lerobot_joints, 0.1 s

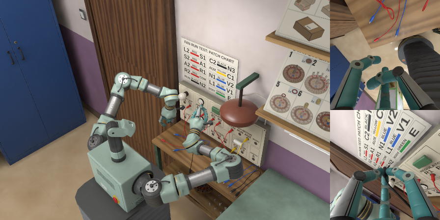R joints 100 33 -106 126 1 -79 -46, 584 -3 409, 84 49 24, 21 12 -97, 6, tips 0 -11 145, 9 6 146, -9 5 146. L joints 126 25 -129 98 -92 92 -52, 501 199 229, -2 19 -98, 15 -97 -19, 29, tips 0 -28 102, 17 -10 147, -17 -9 146. Torso joints 349. Base. Camera -456 -954 1551, 49 60 -63, 73 -68 -7
{"right_j1.pos": 99.5, "right_j2.pos": 32.7, "right_j3.pos": -105.9, "right_j4.pos": 125.9, "right_j5.pos": 1.0, "right_j6.pos": -79.3, "right_j7.pos": -46.5, "right_grip.pos": 4, "right_thumb_x.pos": 0.0, "right_thumb_y.pos": -11.1, "right_thumb_z.pos": 145.5, "right_index_x.pos": 9.2, "right_index_y.pos": 5.6, "right_index_z.pos": 145.8, "right_middle_x.pos": -9.2, "right_middle_y.pos": 5.4, "right_middle_z.pos": 145.6, "left_j1.pos": 125.9, "left_j2.pos": 25.5, "left_j3.pos": -129.2, "left_j4.pos": 98.2, "left_j5.pos": -91.9, "left_j6.pos": 91.6, "left_j7.pos": -51.7, "left_grip.pos": 20, "left_thumb_x.pos": 0.0, "left_thumb_y.pos": -28.4, "left_thumb_z.pos": 102.2, "left_index_x.pos": 16.7, "left_index_y.pos": -9.6, "left_index_z.pos": 146.7, "left_middle_x.pos": -17.0, "left_middle_y.pos": -9.2, "left_middle_z.pos": 146.4, "t1.pos": 349.0, "forward.pos": 0.0, "left.pos": 0.0, "turn_left.pos": 0.0}

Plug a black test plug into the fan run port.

{"right_j1.pos": 103.2, "right_j2.pos": 32.7, "right_j3.pos": -104.1, "right_j4.pos": 125.4, "right_j5.pos": 3.6, "right_j6.pos": -78.2, "right_j7.pos": -46.7, "right_grip.pos": 12, "right_thumb_x.pos": 0.0, "right_thumb_y.pos": 9.0, "right_thumb_z.pos": 133.4, "right_index_x.pos": -17.7, "right_index_y.pos": -10.0, "right_index_z.pos": 124.6, "right_middle_x.pos": 16.8, "right_middle_y.pos": -10.3, "right_middle_z.pos": 124.5, "left_j1.pos": 125.8, "left_j2.pos": 26.2, "left_j3.pos": -129.6, "left_j4.pos": 98.2, "left_j5.pos": -94.3, "left_j6.pos": 93.7, "left_j7.pos": -55.0, "left_grip.pos": 20, "left_thumb_x.pos": 0.0, "left_thumb_y.pos": -28.3, "left_thumb_z.pos": 102.3, "left_index_x.pos": 16.5, "left_index_y.pos": -9.6, "left_index_z.pos": 146.8, "left_middle_x.pos": -16.9, "left_middle_y.pos": -9.3, "left_middle_z.pos": 146.4, "t1.pos": 349.1, "forward.pos": 0.1, "left.pos": 0.0, "turn_left.pos": 0.0}
